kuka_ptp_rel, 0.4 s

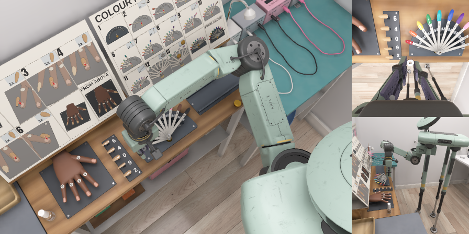R joints 3 108 -71 115 -66 99 -86, 434 348 118, 1 1 -100, 39 -92 0, 16. Torso joints 555. Base. Camera 109 338 1048, 40 -10 -91, -24 -97 1

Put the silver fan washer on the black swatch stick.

PTP_REL {A1 14.24, A2 -2.52, A3 0.98, A4 8.13, A5 -0.51, A6 -1.09, A7 -9.11}
GRIP(10.4)
